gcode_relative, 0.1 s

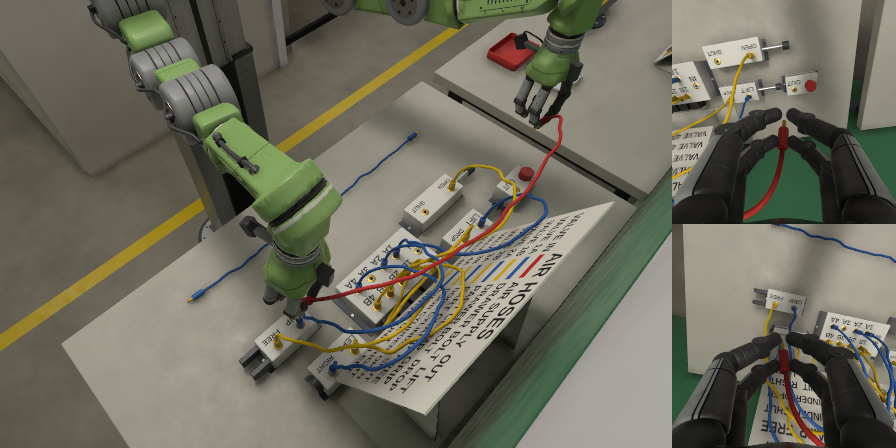R 665 -313 302, -10 -2 -99, -24 97 0, 4, tips 18 -10 146, 18 10 146, -18 12 147, -18 -12 147. L 703 288 299, 7 -1 -100, 16 99 0, 4, tips 18 10 147, 18 -10 147, -18 -13 147, -18 11 147. Base. Camera 931 -476 939, -41 38 -83, 69 72 -1

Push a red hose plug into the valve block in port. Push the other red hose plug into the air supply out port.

T1 G91 G1 X5.7 Y20.4 Z-0.2 A0.4 B-2.6 C-3.3 S4.1
T2 G91 G1 X7.7 Y0.8 Z-0.1 A-0.2 B-2.1 C3.5 S4.0
T2 M100 (middle) 0.0 1.1 -0.5
